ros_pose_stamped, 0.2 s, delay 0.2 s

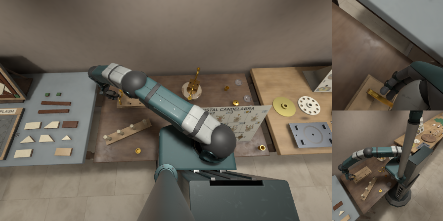R 406 510 101, -7 -60 -80, 9 79 -60, 30, tips 15 24 124, 24 69 125, 7 70 125. Base. Head 0 69. Camera -4 173 898, 36 0 -93, 0 -100 0
pose: {position: {x: 0.4061, y: 0.5104, z: 0.1006}, orientation: {x: -0.055, y: -0.947, z: 0.317, w: 0.018}}
gripper: {position: 0.0301}
thumb: {thumb_x: 0.0150, thumb_y: 0.0243, thumb_z: 0.1243}
index: {index_x: 0.0237, index_y: 0.0691, index_z: 0.1254}
middle: {middle_x: 0.0068, middle_y: 0.0697, middle_z: 0.1250}
base: {forward: 0.0000, left: 0.0000, turn_left: 0.000}
head: {pan: 0.000, tilt: 1.200}

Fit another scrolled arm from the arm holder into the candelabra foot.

pose: {position: {x: 0.4071, y: 0.5099, z: 0.0681}, orientation: {x: -0.056, y: -0.947, z: 0.317, w: 0.018}}
gripper: {position: 0.0304}
thumb: {thumb_x: 0.0153, thumb_y: 0.0239, thumb_z: 0.1243}
index: {index_x: 0.0238, index_y: 0.0695, index_z: 0.1254}
middle: {middle_x: 0.0068, middle_y: 0.0696, middle_z: 0.1251}
head: {pan: 0.000, tilt: 1.198}
